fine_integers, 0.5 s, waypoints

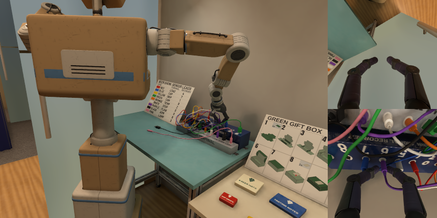R 261 -622 957, 40 -32 -86, 68 74 4, 14, tips 0 -15 146, 0 15 147. L 342 199 1130, 33 10 -94, -27 96 1, 20, tips 0 18 146, 0 -18 147. Base. Camera -833 -297 1352, 96 2 -29, 3 -100 3
26088,-62167,95663,9663,24328,-2081,1353,0,-1505,14567,0,1508,14693,34171,19857,113022,-3794,27717,758,2035,0,1850,14619,0,-1846,14672,0,0,0

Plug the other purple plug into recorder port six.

26127,-62105,95771,11295,23969,-3037,1335,0,-1511,14583,0,1436,14685,34185,19858,113015,-3795,27719,754,2065,0,1933,14625,0,-1881,14603,-4,-4,-6
